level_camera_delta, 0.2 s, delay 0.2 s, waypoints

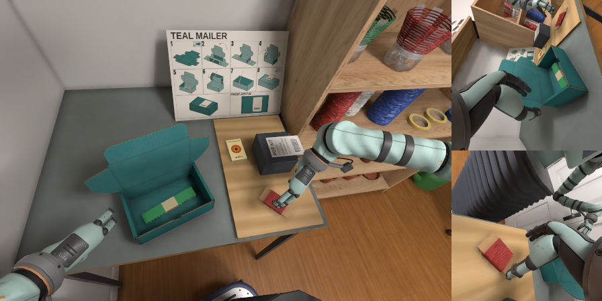R 226 557 251, -19 97 13, -58 -1 -82, 76, tips 13 -5 105, 17 84 106, 3 83 106. L -200 483 117, -17 88 45, -63 26 -73, 36, tips 12 -15 104, 18 -64 106, 3 -64 105. Base. Camera 654, 9 82 56, 99 -11 0

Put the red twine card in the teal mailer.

R500507501500500500500t500501500i500500500m500500500 L500500500500501500501t500500500i500499500m500500501 B500500500
